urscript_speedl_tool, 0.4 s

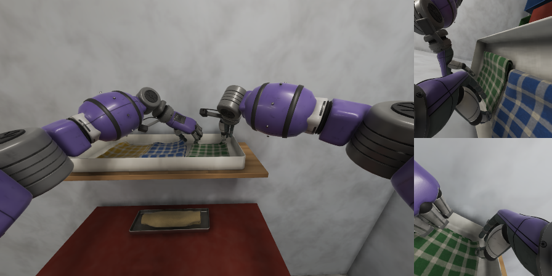R 71 194 540, 0 96 29, 16 -29 94, 23, tips 15 28 125, 21 65 126, 4 66 126, -12 66 122. L -70 205 539, 12 79 60, -98 0 20, 30, tips 15 -24 124, 21 -69 125, 4 -70 125, -12 -70 122. Base. Head 0 20. Camera 621, 0 34 94, 100 0 0

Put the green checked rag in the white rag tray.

speedl(in_tool([-0.014, -0.023, -0.095, 0.00, 0.00, 0.00]), a=5) # right
rq_move(195) # right
set_thumb([0.000, 0.000, 0.000]) # right
set_index([0.000, 0.000, 0.000]) # right
set_middle([0.000, 0.000, 0.000]) # right
set_ring([0.000, 0.000, 0.000]) # right
speedl(in_tool([-0.012, 0.024, -0.103, 0.00, 0.00, 0.00]), a=5) # left
rq_move(175) # left
set_thumb([0.000, 0.000, 0.000]) # left
set_index([0.000, 0.000, 0.000]) # left
set_middle([0.000, 0.000, 0.000]) # left
set_ring([0.000, 0.000, 0.000]) # left
set_base([0.000, 0.000, 0.000])
set_head([0.00, 0.00])
